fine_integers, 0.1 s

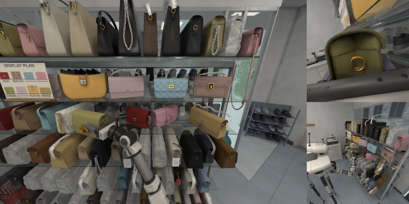R 767 320 1222, 40 90 17, 91 -40 0, 75. Base. Head 0 17. Camera 264 0 1497, 96 0 -30, 0 -100 0
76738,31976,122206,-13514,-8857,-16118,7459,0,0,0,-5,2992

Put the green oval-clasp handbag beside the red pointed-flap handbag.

81729,31678,122299,-13510,-8774,-16216,6543,1,-22,2,3,2992
